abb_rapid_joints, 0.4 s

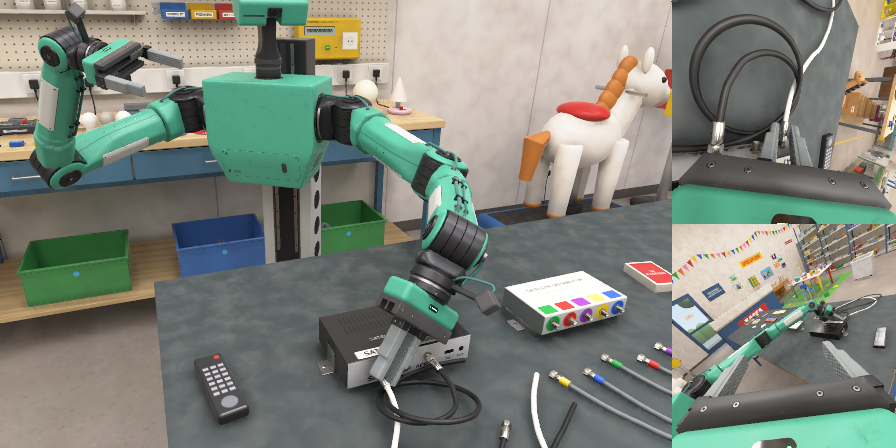R joints 74 26 -33 101 -72 66 1, 564 -11 378, 4 98 -19, 95 -10 -31, 110. L joints 80 43 -67 42 99 -60 32, 864 484 39, 58 -34 -74, 45 -63 64, 16. Torso joints 507. Camera 1405 549 492, -89 -23 -40, -25 97 1
T_ROB_R: MoveAbsJ [74.3,26.4,-32.7,100.9,-72.2,65.7,1.4], vmax, fine, tool0;
T_ROB_R: g_MoveTo 110.0;
T_ROB_L: MoveAbsJ [79.9,43.2,-67.2,41.7,98.9,-60.0,31.7], vmax, fine, tool0;
T_ROB_L: g_MoveTo 15.6;
Set_torso [507.3];

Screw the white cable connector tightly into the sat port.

T_ROB_R: MoveAbsJ [74.2,26.4,-32.7,100.9,-72.2,65.7,1.3], vmax, fine, tool0;
T_ROB_L: MoveAbsJ [83.7,41.1,-73.1,41.7,90.7,-63.1,36.6], vmax, fine, tool0;
